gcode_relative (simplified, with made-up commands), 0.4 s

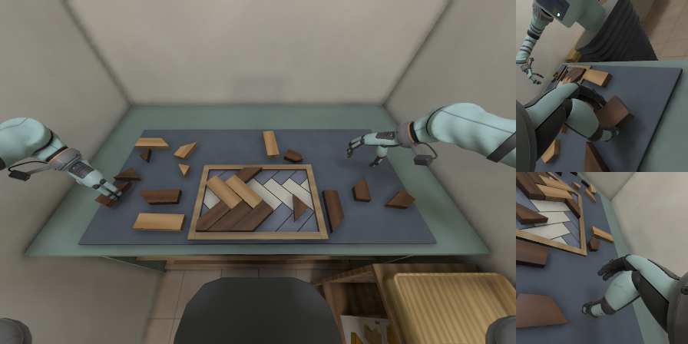R 500 -321 106, 0 0 -100, 64 76 0, 55, tips 13 5 104, 20 73 105, 6 73 106. L 407 443 59, 0 -1 -100, 37 93 0, 39, tips 13 -12 104, 20 -64 105, 5 -64 105. Base. Head 0 45. Camera 153 0 512, 59 0 -81, 0 -100 0

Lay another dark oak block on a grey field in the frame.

T1 G91 G1 X0.0 Y0.0 Z0.0 A0.0 B0.0 C0.0 S55.6
T2 G91 G1 X16.1 Y-55.3 Z12.5 A0.5 B0.1 C-3.7 S23.9
